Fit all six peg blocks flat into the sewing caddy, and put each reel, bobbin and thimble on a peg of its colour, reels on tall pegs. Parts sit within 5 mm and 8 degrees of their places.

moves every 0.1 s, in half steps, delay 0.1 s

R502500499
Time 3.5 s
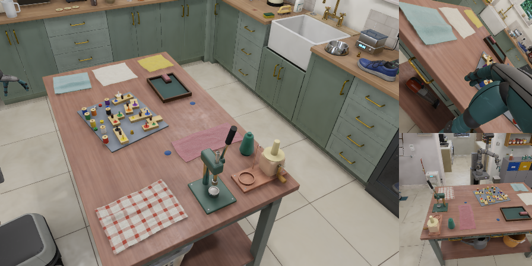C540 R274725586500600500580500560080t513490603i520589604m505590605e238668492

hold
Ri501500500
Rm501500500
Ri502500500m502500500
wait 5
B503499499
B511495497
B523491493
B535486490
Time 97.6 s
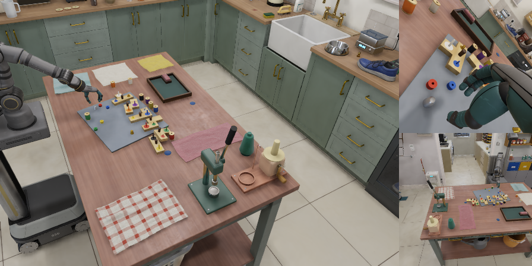C540 R364749602502600501589498546036t513515604i520564605m506564606e272668583

R466512412
R478520442
R489524468
R497520488
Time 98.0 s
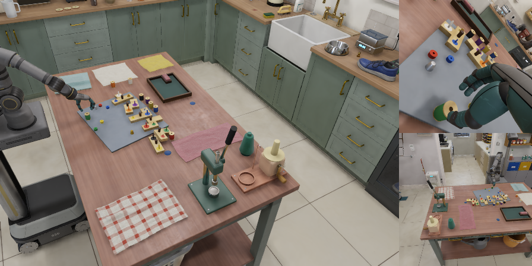C540 R358751588501600500589499545036t513515604i520564605m506564606e267668580

hold
hold
hold
R503506501
R503512501
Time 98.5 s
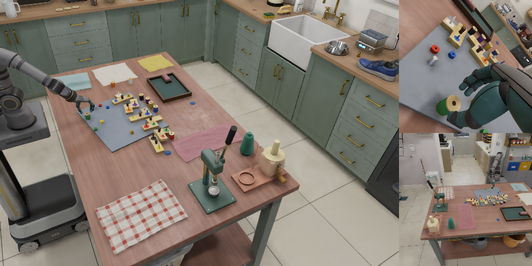C540 R357753587500600500589500545036t513515604i520564605m506564606e268668580

R501520502499500503500
R500524500
R500522500
R502518499
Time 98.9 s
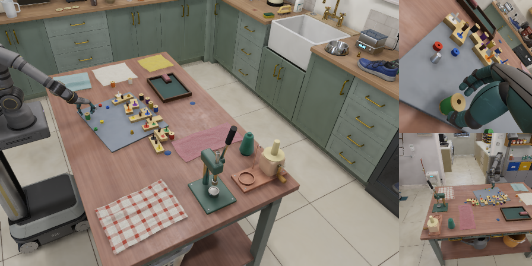C540 R357757587499600500589501545036t513515604i520564605m506564606e270668581

R503510501
hold
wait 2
R502502499t500505500i500496500m500494499
R502504499
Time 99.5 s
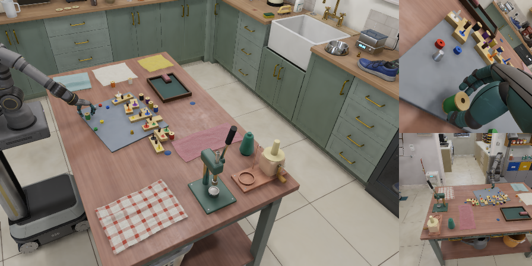C540 R358759587499600500589501545036t513515604i520564605m506564606e271668581

Rt500505500i500496500m500494500
R500502500t500504500i500496500m500496500
Rt500503500i500496500
Rt500499500i500501500m500499500
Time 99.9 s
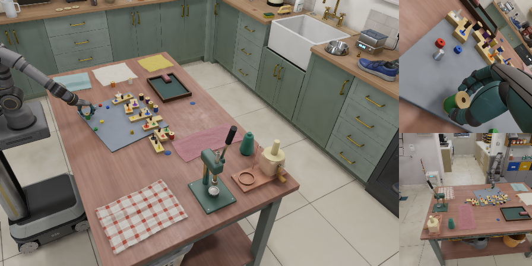C540 R358759587499600499589501545026t513520604i520560605m506558605e272668581

Rt500503499i499500500m500498499
Rt500507498i499499499m499496498
Rt501510497i499496499m499495498
Rt500509498
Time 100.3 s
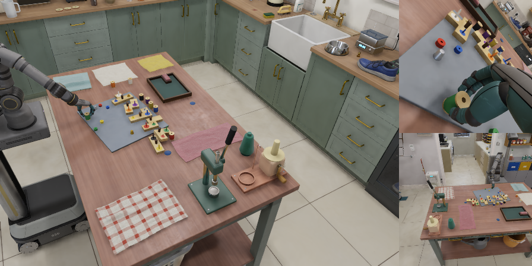C540 R357759587499600500589501545023t513521604i519558605m506557605e272668581

Ri500497500m500494499
R503498501
R502488499
R503472501t500508499i500497500m500493498
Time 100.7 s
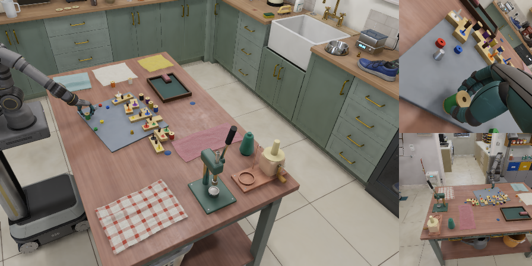C540 R358759587499600500589501545021t513523604i519557605m505557605e272668581

R508446508
R517430519t500509498i500496499
R541436546
R562454572
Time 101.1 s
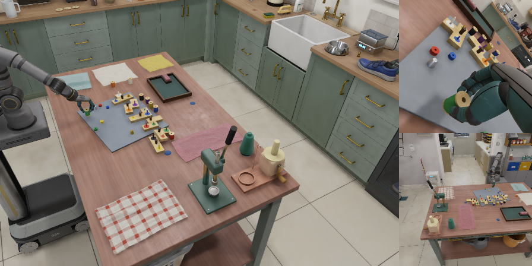C540 R359751588499600500589501545021t513522604i520556605m505556605e268668581

R581476590
R585490595
R585498597501500497500
R586500598
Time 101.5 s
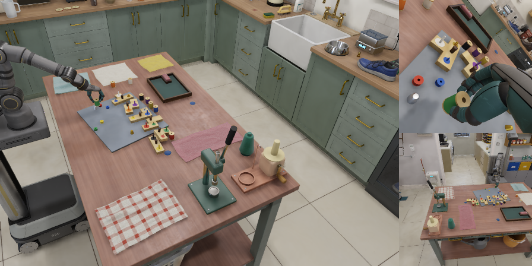C540 R371745603499600499589502545021t513522604i520556605m505556605e277669585

R586500598
R586502598
R585502597
R585500597
